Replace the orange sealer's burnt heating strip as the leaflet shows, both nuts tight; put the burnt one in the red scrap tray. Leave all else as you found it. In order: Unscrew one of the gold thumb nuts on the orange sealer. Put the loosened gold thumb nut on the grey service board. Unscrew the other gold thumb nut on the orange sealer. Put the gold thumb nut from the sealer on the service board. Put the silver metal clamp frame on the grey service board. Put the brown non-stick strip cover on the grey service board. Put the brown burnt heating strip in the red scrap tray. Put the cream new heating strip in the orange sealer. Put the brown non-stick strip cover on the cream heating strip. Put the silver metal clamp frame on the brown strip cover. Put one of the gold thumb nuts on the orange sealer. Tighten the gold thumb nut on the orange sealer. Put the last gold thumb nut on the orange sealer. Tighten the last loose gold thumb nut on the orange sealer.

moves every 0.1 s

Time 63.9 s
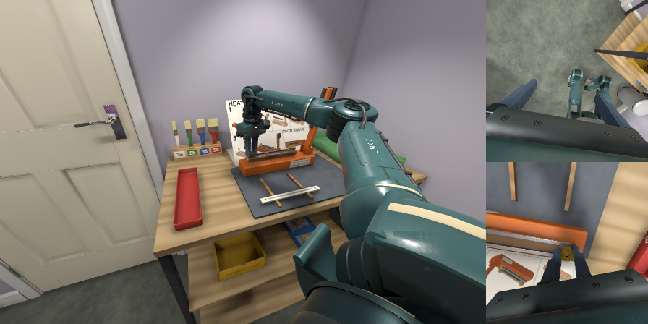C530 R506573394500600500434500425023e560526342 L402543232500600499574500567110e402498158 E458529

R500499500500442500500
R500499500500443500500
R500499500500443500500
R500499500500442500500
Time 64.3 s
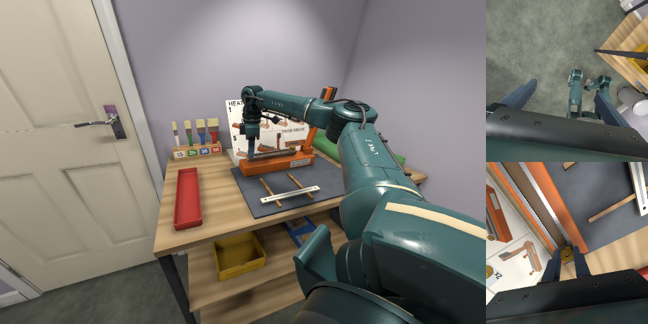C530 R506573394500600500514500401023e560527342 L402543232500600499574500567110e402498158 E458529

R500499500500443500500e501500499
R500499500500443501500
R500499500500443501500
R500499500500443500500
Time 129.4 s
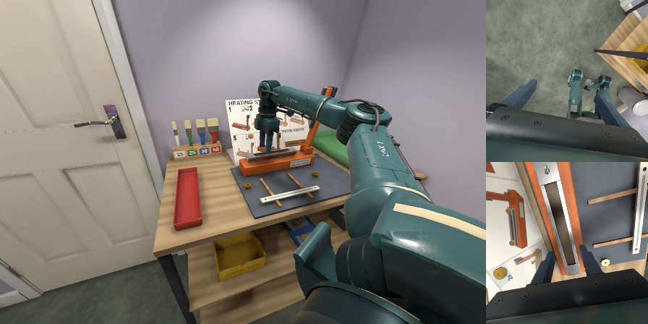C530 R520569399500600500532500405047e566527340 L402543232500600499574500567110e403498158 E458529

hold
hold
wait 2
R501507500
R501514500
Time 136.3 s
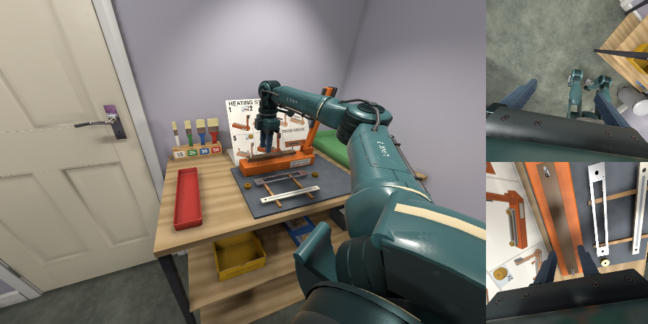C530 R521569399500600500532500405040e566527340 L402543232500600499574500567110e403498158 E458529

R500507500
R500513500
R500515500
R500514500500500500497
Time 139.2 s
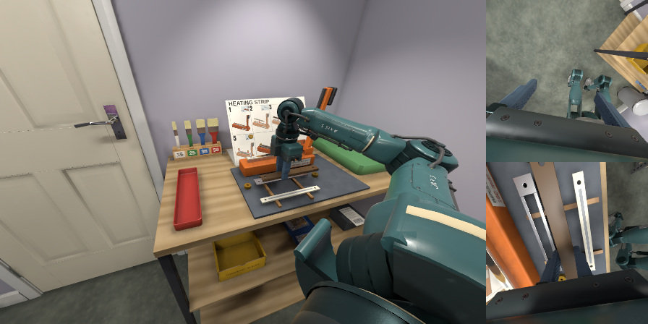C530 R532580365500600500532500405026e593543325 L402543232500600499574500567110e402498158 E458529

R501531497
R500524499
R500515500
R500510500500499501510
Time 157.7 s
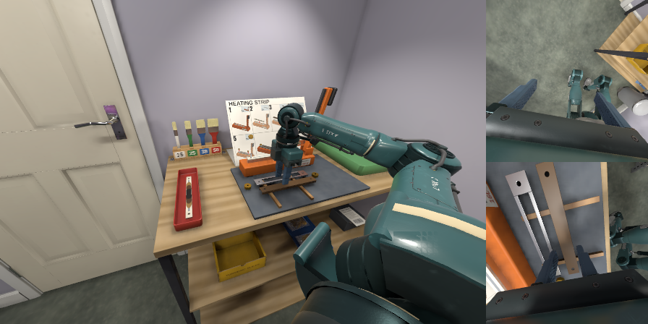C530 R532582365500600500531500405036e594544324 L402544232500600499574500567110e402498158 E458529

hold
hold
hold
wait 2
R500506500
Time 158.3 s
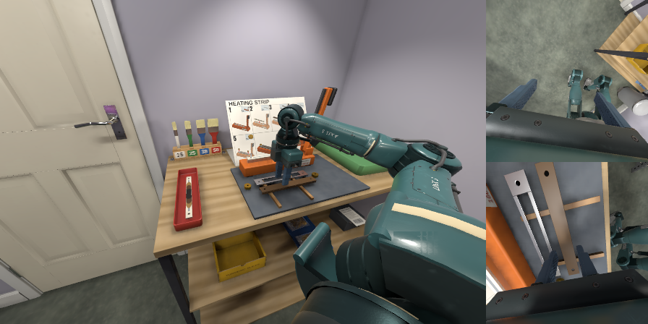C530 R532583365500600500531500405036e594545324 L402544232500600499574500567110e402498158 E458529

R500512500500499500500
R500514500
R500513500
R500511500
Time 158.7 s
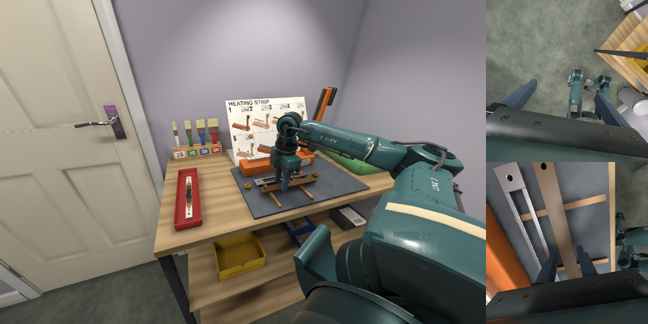C530 R532589365500600500532500405036e595545324 L402544232500600499574500567110e402498158 E458529

R500509499
R500505500
R500502500
hold
R500500500500500500464
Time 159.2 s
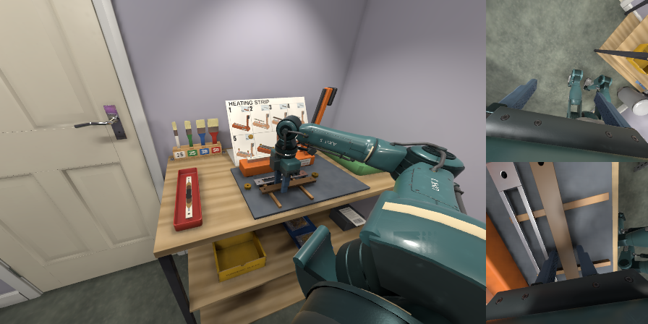C530 R532591365500600500532500405036e595546323 L402544232500600499574500567110e402498158 E458529

hold
hold
hold
hold
hold
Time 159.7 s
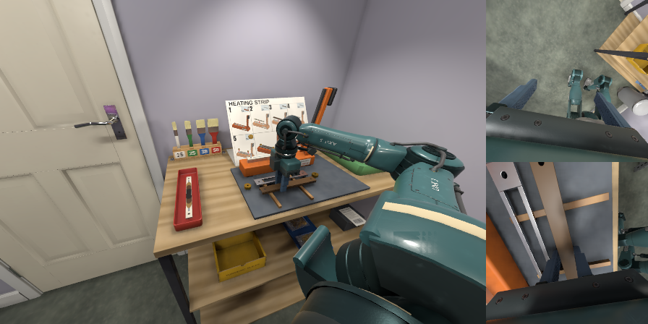C530 R532591365500600500532500405026e595545323 L402544232500600499574500567110e402498158 E458529

R499490501
R498478505
R495469516
R491465528
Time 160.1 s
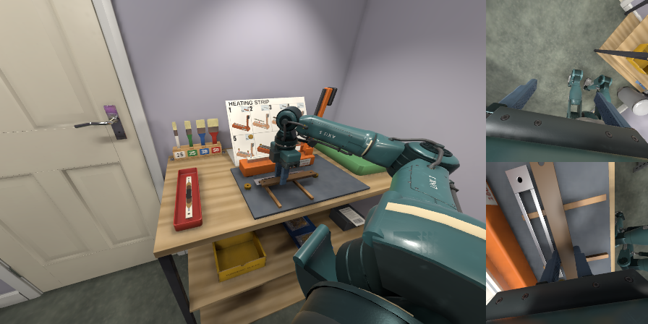C530 R531583368500600500532500405026e592543326 L402544232500600499574500567110e402498158 E458529

R488463536
R487466540
R486476545
R485488548
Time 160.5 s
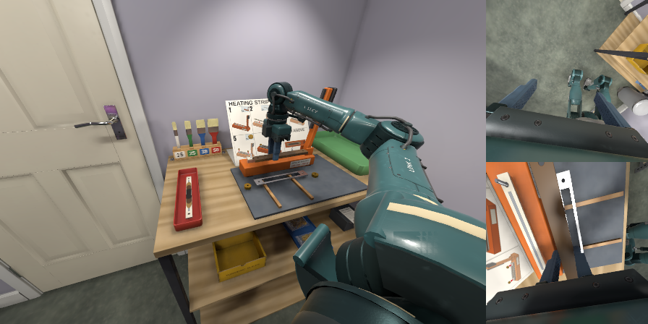C530 R525569385500600499532499405026e579535336 L402544232500600499574501567110e402498158 E458529

R486498544e464484516
R489504534
R495508520
R499512507
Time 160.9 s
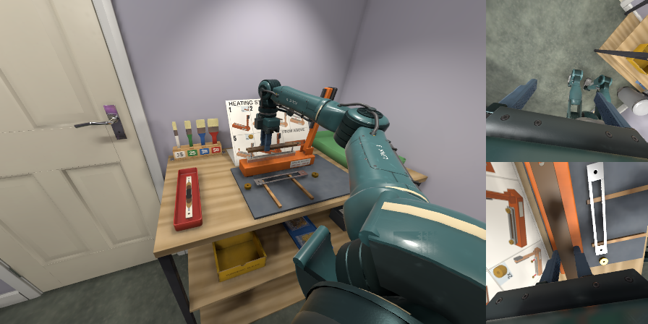C530 R520569399500600499532499405026e566530341 L402544232500600499574500567110e403498158 E458529

R501509502
hold
R500501500
hold
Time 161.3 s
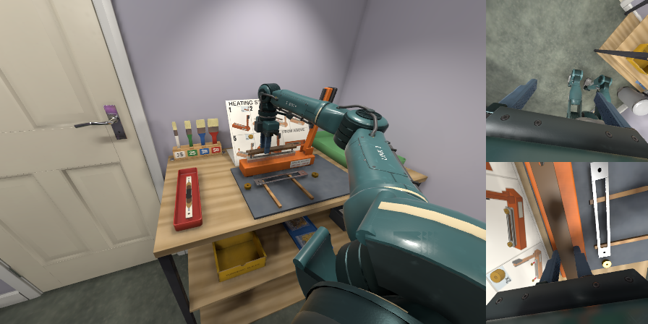C530 R520572400500600500532500405026e566531341 L402544232500600499574500567110e402498158 E458529

hold
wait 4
R501501499500501500500
R501502499
R501503499
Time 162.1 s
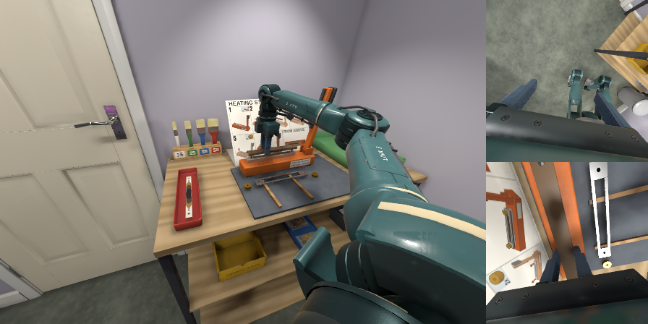C530 R521573399500600500531500405026e567531341 L402544232500600499574500567110e402498158 E458529

R500503500
R500504500
R500504500
hold
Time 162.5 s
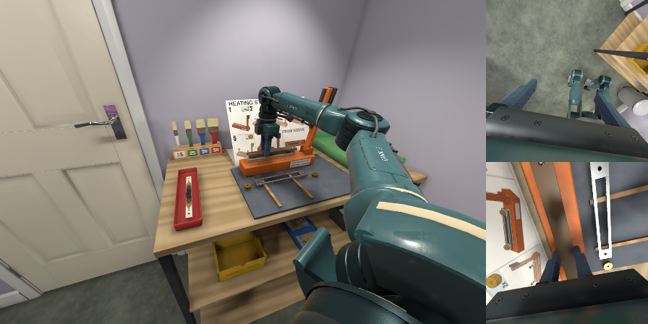C530 R521574399500600500531500405026e567532341 L402544232500600499574500567110e402498158 E458529

hold
hold
R500504500
R500508500
R500509500
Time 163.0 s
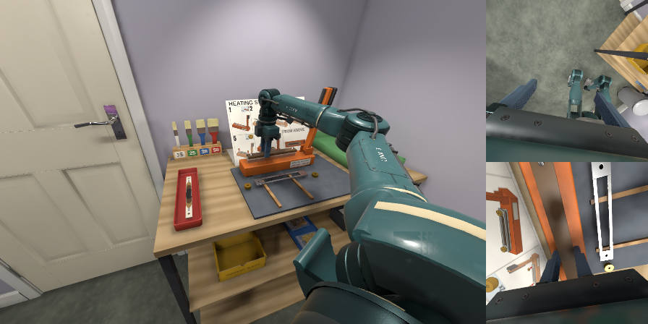C530 R521576399500600500532500405026e568532341 L402544232500600499574500567110e402498158 E458529

R500508500
R500506500
R500505500500501500512
hold
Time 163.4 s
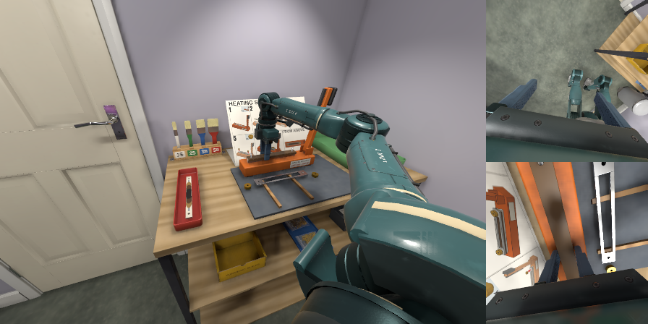C530 R521579399500600500531500405034e568533341 L402544232500600499574500567110e402498158 E458529

hold
hold
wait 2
R500489500
R501480498500500500503
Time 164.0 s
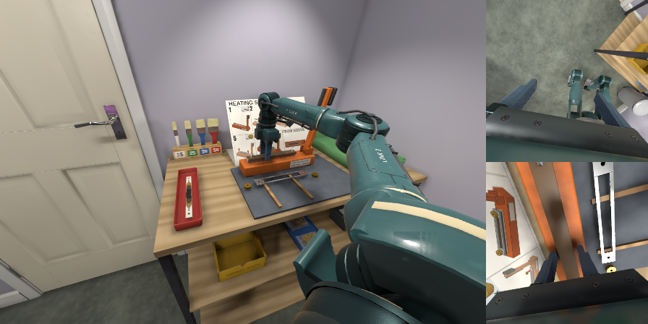C530 R521577399500600500531500405038e568533341 L402544232500600499574501567110e402498158 E458529

R504478487
R508485474500499500503
R512500463
R513514457
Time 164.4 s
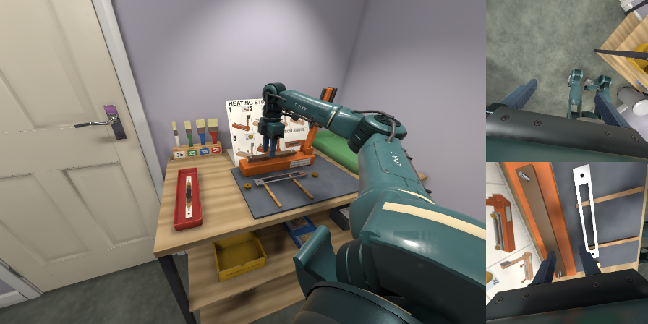C530 R524572389500600501532501405044e576534337 L402544232500600499574500567110e402498158 E458529

R512521462
R509522472
R505521485
R501518495
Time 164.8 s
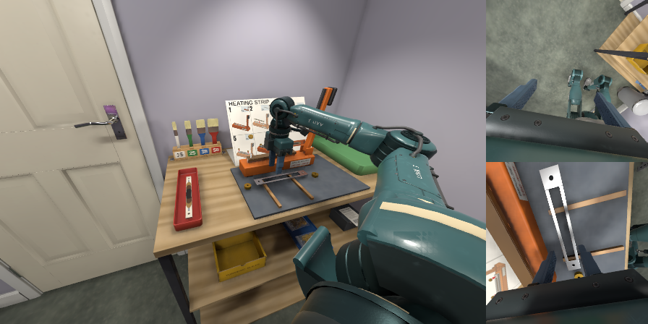C530 R528580377500600501532501405044e587540331 L402544232500600499574500567110e402498158 E458529

R500511499
hold
hold
R500500500
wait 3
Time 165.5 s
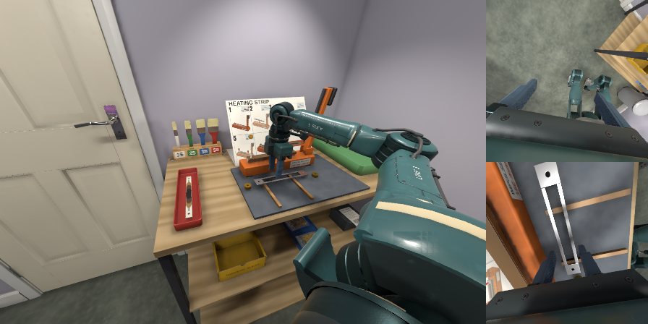C530 R528583377500600500532500405044e587541330 L402544232500600499574500567110e402498158 E458529

R499506500
R499512500
R500514500500499500500
R500513500
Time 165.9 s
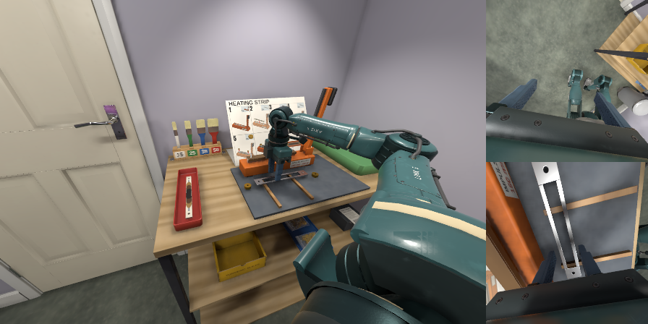C530 R528587377500600500532500405044e587541330 L402544232500600499574500567110e402498158 E458529

R500511500
R500510500
R500506500
hold
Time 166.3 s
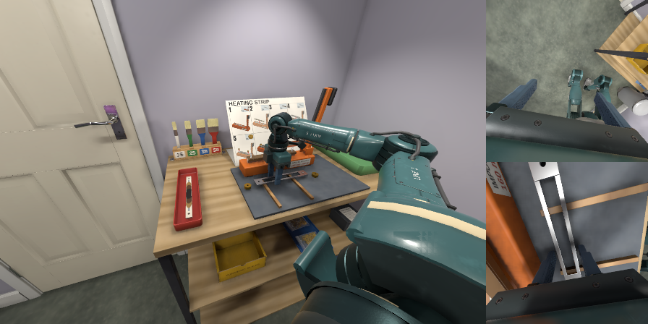C530 R528591377500600500532500405044e587542330 L402544232500600499574500567110e402498158 E458529

hold
R500500500500500500460
R500500500500500500460
R500500500500500500462
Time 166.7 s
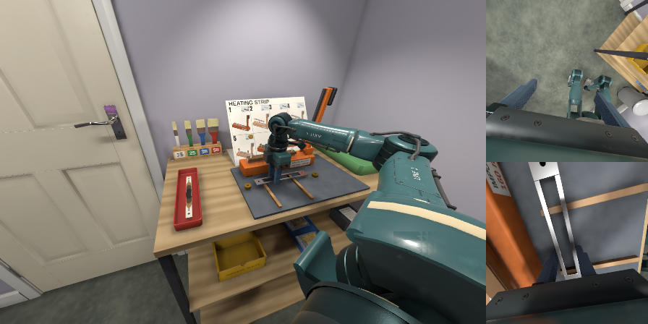C530 R528591377500600500532500405033e587542330 L402544232500600499574500567110e402498158 E458529

hold
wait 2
R500491500
R499481501
R498469504
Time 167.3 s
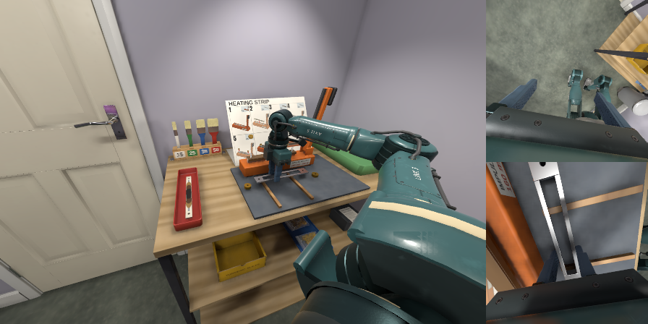C530 R528588377500600500532500405033e587541330 L402544232500600499574500567110e402498158 E458529

R497461508e490487506
R496458514
R494460520
R490474530
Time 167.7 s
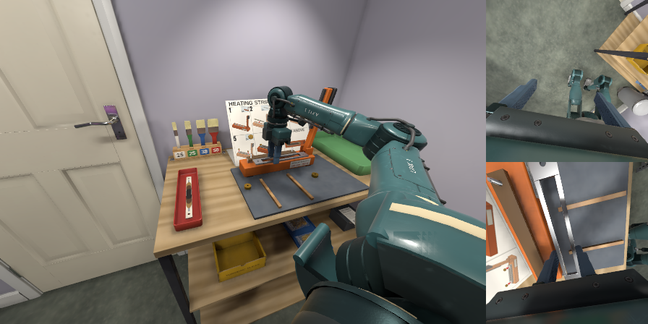C530 R526571383499600500532500405033e581535334 L402544232500600499574500567110e402498158 E458529

R487487539
R488498537
R491503530
R495507518
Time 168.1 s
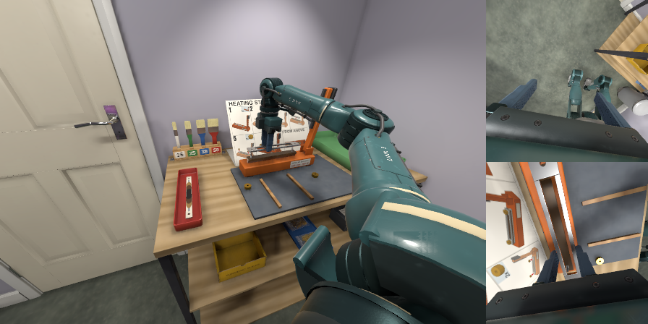C530 R521568398499600499532499405033e567530341 L402544232500600499574501567110e402498158 E458529

R498510507
R500508502
hold
R500501500
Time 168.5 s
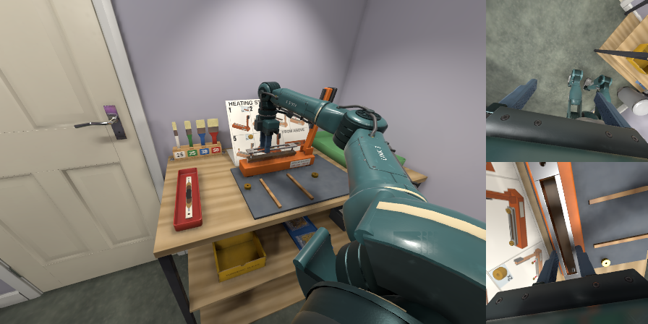C530 R520571400500600500532500405033e566531341 L402544232500600499574500567110e402498158 E458529

hold
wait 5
R501501499
R502502499
R501503500
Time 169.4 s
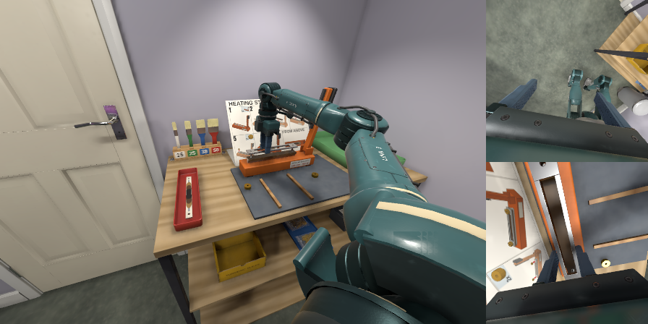C530 R521571399500600500532500405033e567531341 L402544232500600499574500567110e402498158 E458529

R500503500
R500503500
R500503500
R500502500
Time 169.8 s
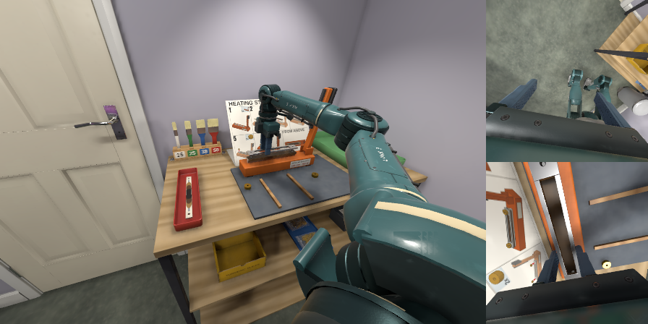C530 R521573399500600500532500405033e567532341 L402544232500600499574500567110e402498158 E458529

hold
hold
R500505500
R500510500
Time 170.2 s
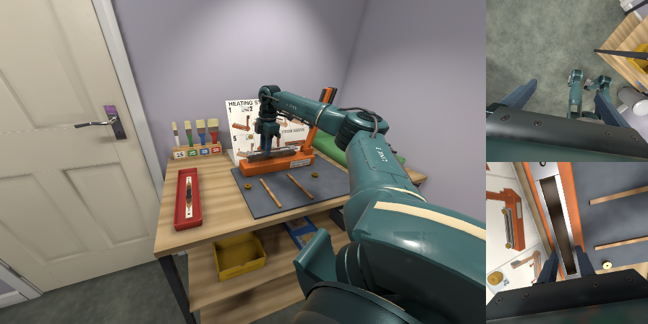C530 R521574399500600500532500405033e567532341 L402544232500600499574500567110e402498158 E458529

R500510500
R500507500500500499512
R500503500
R500501500
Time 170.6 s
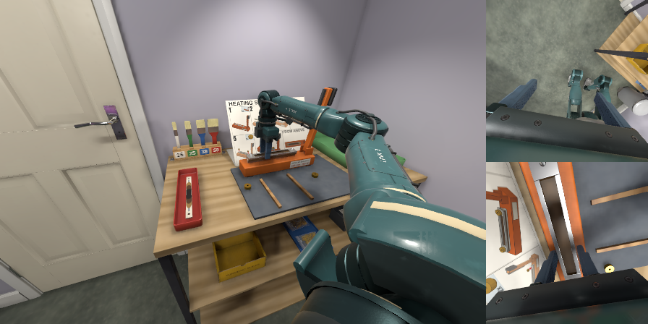C530 R521577399500600500532500405043e568533341 L402544232500600499574500567110e402498158 E458529

hold
hold
hold
R500490500
R499481498500497500500
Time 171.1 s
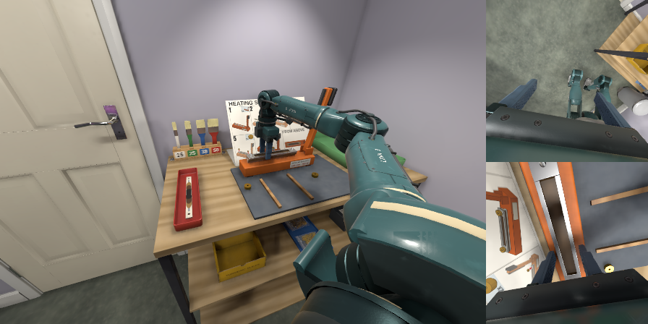C530 R521576399500600500532500405045e567533341 L402544232500600499574501567110e402498158 E458529

R494479490500484500500
R489485480500469500497e506494496
R484497472500457500500
R481507466500449500500
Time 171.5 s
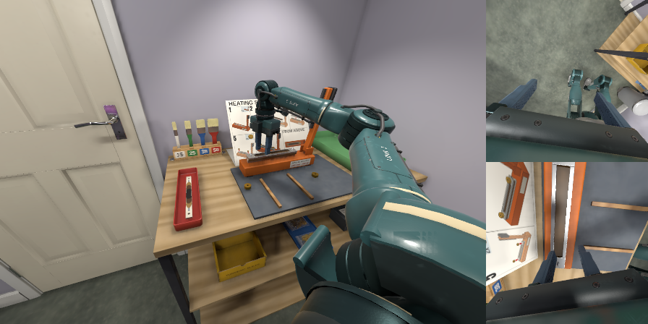C530 R516569392500600501568500426042e569531340 L402544232500600499574500567110e402498158 E458529

R480513464499446500500
R480514464499446500500
R480514465499446500500
R481515466500447500500e503502499
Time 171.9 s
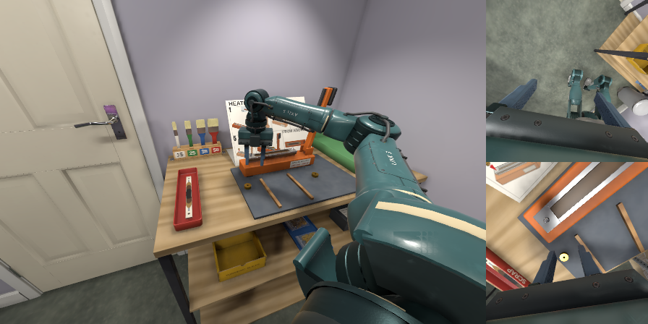C530 R508575376500600500600500500042e573534339 L402544232500600499574500567110e402498158 E458529

R485517472500458500497e502500499
R489520480499470500497
R494519490499484500500
R498516497
